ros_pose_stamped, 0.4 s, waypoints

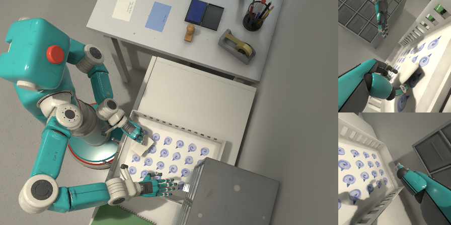R 198 -425 911, 20 -8 -98, 92 -34 21, 25, tips 36 59 49, 17 90 70, 3 98 70, -11 90 69, -26 83 53. L 211 -265 835, 22 -47 -86, -36 78 -52, 16, tips 10 -13 82, 10 -49 83, 4 -29 49, -6 -26 44, -14 -26 39. Camera 231 -449 1945, 11 20 -97, 90 -44 0
right_pose: {position: {x: 0.1982, y: -0.4247, z: 0.9109}, orientation: {x: 0.815, y: 0.569, z: 0.061, w: 0.088}}
right_gripper: {position: 0.0253}
right_thumb: {thumb_x: 0.0362, thumb_y: 0.0590, thumb_z: 0.0487}
right_index: {index_x: 0.0167, index_y: 0.0898, index_z: 0.0695}
right_middle: {middle_x: 0.0029, middle_y: 0.0985, middle_z: 0.0700}
right_ring: {ring_x: -0.0108, ring_y: 0.0901, ring_z: 0.0693}
right_little: {little_x: -0.0257, little_y: 0.0834, little_z: 0.0534}
left_pose: {position: {x: 0.2110, y: -0.2645, z: 0.8350}, orientation: {x: -0.207, y: 0.941, z: -0.261, w: 0.060}}
left_gripper: {position: 0.0163}
left_thumb: {thumb_x: 0.0101, thumb_y: -0.0130, thumb_z: 0.0820}
left_index: {index_x: 0.0099, index_y: -0.0494, index_z: 0.0826}
left_middle: {middle_x: 0.0042, middle_y: -0.0291, middle_z: 0.0489}
left_ring: {ring_x: -0.0062, ring_y: -0.0263, ring_z: 0.0436}
left_little: {little_x: -0.0144, little_y: -0.0260, little_z: 0.0393}

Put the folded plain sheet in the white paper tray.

right_pose: {position: {x: 0.1980, y: -0.4241, z: 0.9110}, orientation: {x: 0.815, y: 0.569, z: 0.061, w: 0.088}}
right_gripper: {position: 0.0262}
right_thumb: {thumb_x: 0.0362, thumb_y: 0.0580, thumb_z: 0.0487}
right_index: {index_x: 0.0162, index_y: 0.0897, index_z: 0.0695}
right_middle: {middle_x: 0.0029, middle_y: 0.0978, middle_z: 0.0706}
right_little: {little_x: -0.0257, little_y: 0.0830, little_z: 0.0544}
left_pose: {position: {x: 0.1988, y: -0.2380, z: 0.8410}, orientation: {x: -0.208, y: 0.948, z: -0.234, w: 0.056}}
left_gripper: {position: 0.0164}
left_thumb: {thumb_x: 0.0100, thumb_y: -0.0133, thumb_z: 0.0820}
left_index: {index_x: 0.0098, index_y: -0.0492, index_z: 0.0826}
left_middle: {middle_x: 0.0042, middle_y: -0.0291, middle_z: 0.0490}
left_ring: {ring_x: -0.0062, ring_y: -0.0263, ring_z: 0.0437}
left_little: {little_x: -0.0142, little_y: -0.0260, little_z: 0.0384}
